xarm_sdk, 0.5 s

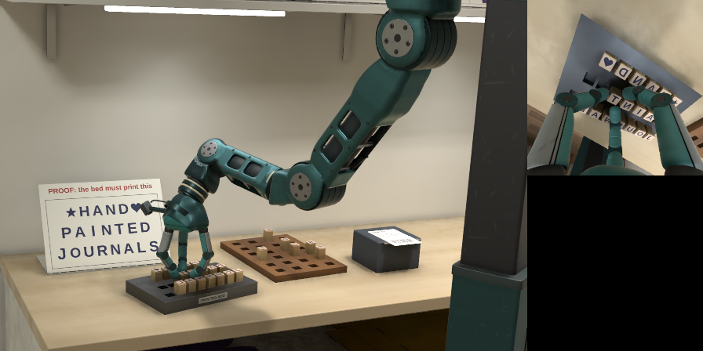R 551 10 54, 0 2 -100, -27 -96 -2, 26, tips 0 -21 152, 19 11 152, -19 11 151. Base. Camera -545 1348 649, 55 -81 -22, -82 -57 5
arm.set_servo_cartesian([550.8, 10.0, 53.5, -179.1, 0.0, -15.8])
arm.set_gripper_position(151)
arm.move_thumb(0.0, -20.6, 151.8)
arm.move_index(18.8, 10.8, 152.3)
arm.move_middle(-19.1, 11.0, 151.5)
base.move(0.0, 0.0, 0.0)

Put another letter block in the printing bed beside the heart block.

arm.set_servo_cartesian([531.8, -56.6, 78.1, -179.1, 0.3, -22.7])
arm.set_gripper_position(161)
arm.move_thumb(0.0, -22.7, 152.8)
arm.move_index(19.1, 10.9, 152.6)
arm.move_middle(-18.7, 10.6, 151.7)
